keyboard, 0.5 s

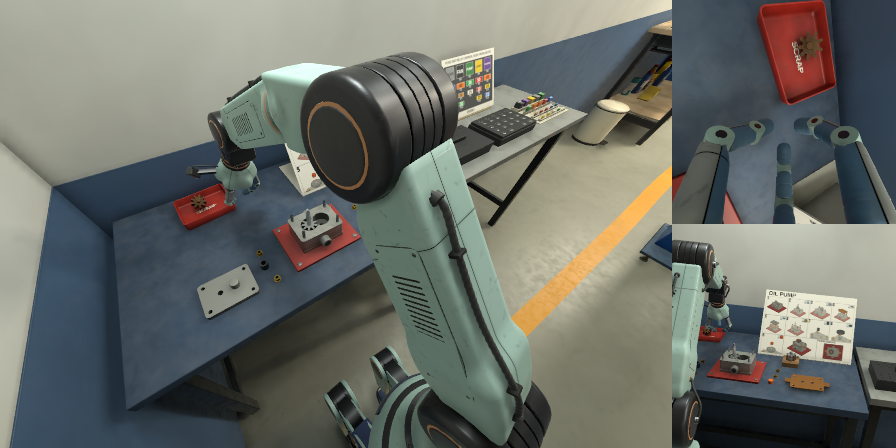R -275 455 510, -35 89 30, 18 -25 95, 28, tips 0 -22 146, 19 11 146, -19 11 147. Camera 554, 0 76 65, 100 0 0

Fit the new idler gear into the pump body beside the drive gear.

> d116 r3 s1 k4 q3 l6
